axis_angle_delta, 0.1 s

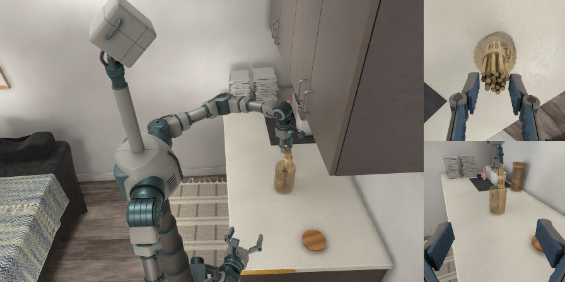R 380 -249 312, 40 91 -7, 91 -40 8, 96. L 612 218 298, 16 0 -99, -73 -67 -12, 37. Base. Camera 316 -912 1299, -4 77 -64, 100 -1 -7

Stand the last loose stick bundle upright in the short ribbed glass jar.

right position: 0.0 0.0 0.0
left position: 0.3 -0.2 -1.5; gripper: 2.4
base: 0.0 0.0 0.0
